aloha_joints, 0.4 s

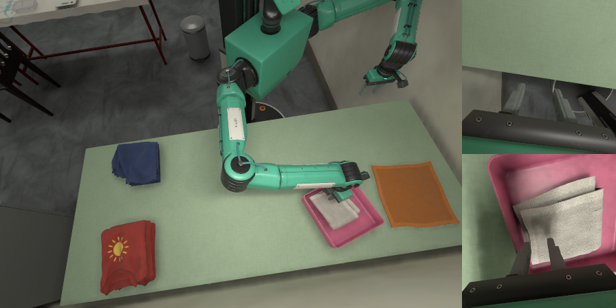R joints 102 44 -109 96 -87 77 -19, 637 -259 64, 8 -3 -100, 93 -36 8, 29. L joints 117 50 -109 120 106 -84 28, 485 213 164, 0 0 -100, -62 -79 0, 49. Torso joints 480. Base. Camera 526 -647 947, -33 25 -91, 71 70 -6
[2.043, 0.867, -1.897, 2.093, 1.850, -1.461, 0.496, 0.44, 1.779, 0.770, -1.906, 1.669, -1.522, 1.343, -0.325, 0.26, 0.480, 0.000, 0.000, 0.000]

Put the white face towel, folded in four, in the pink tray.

[2.043, 0.867, -1.897, 2.093, 1.850, -1.461, 0.496, 0.44, 1.764, 0.767, -1.910, 1.667, -1.535, 1.328, -0.322, 0.26, 0.480, 0.000, 0.000, 0.000]
